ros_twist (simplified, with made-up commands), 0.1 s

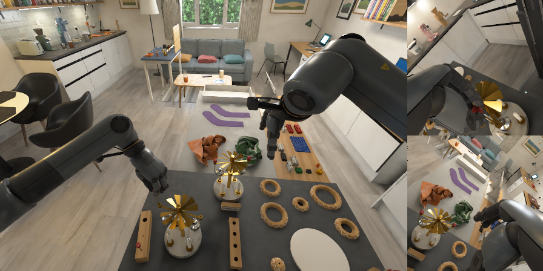R 538 -91 484, 0 0 -100, 100 0 0, 96, tips 17 -13 122, 29 106 123, 6 107 125, -18 107 121. L 453 231 298, -3 -3 -100, 35 94 -4, 6, tips 17 -34 123, 24 -57 124, 6 -56 124, -14 -42 56. Base. Camera 135 15 792, 78 14 -62, 17 -98 0

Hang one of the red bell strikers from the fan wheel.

right_twist: {linear: {x: 0.000, y: 0.000, z: 0.000}, angular: {x: 0.00, y: 0.00, z: 0.00}}
right_gripper: {position: 0.096}
right_thumb: {thumb_x: 0.000, thumb_y: 0.000, thumb_z: 0.000}
right_index: {index_x: 0.000, index_y: 0.000, index_z: 0.000}
right_middle: {middle_x: 0.000, middle_y: 0.000, middle_z: 0.000}
right_ring: {ring_x: 0.000, ring_y: 0.000, ring_z: 0.000}
left_twist: {linear: {x: 0.001, y: -0.003, z: -0.027}, angular: {x: 0.00, y: 0.00, z: 0.00}}
left_gripper: {position: 0.000}
left_thumb: {thumb_x: 0.000, thumb_y: 0.000, thumb_z: 0.000}
left_index: {index_x: 0.000, index_y: 0.000, index_z: 0.000}
left_middle: {middle_x: 0.000, middle_y: 0.000, middle_z: 0.000}
left_ring: {ring_x: 0.000, ring_y: 0.000, ring_z: 0.000}
cmd_vel: {linear: {x: 0.000, y: 0.000}, angular: {z: 0.00}}
